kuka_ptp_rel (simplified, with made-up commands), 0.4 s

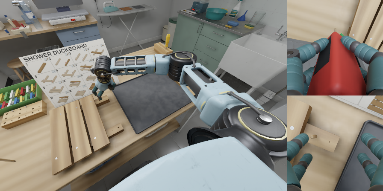R joints 82 27 -88 87 -112 70 -49, 579 -54 88, 35 14 -93, 38 -93 0, 77, tips 19 -47 131, 19 47 131, -19 46 132, -19 -47 131. L joints 99 75 -74 116 -77 111 -35, 391 322 262, 0 0 -100, 20 -98 0, 15, tips 22 15 128, 19 -16 130, -19 -15 129, -19 18 131. Torso joints 739. Base. Head -32 52. Camera 119 -38 553, 53 -33 -78, -52 -85 0

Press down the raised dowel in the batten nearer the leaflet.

R: PTP_REL {A1 0.05, A2 -3.70, A3 0.51, A4 -7.60, A5 1.32, A6 -0.93, A7 -4.11}
R: GRIP(77.7)
L: PTP_REL {A1 0.03, A2 -0.01, A3 0.02, A4 0.07, A5 0.03, A6 0.02, A7 0.09}
L: GRIP(0.5)
L: SET_middle({middle_x 1.0, middle_y 0.0, middle_z 0.0})
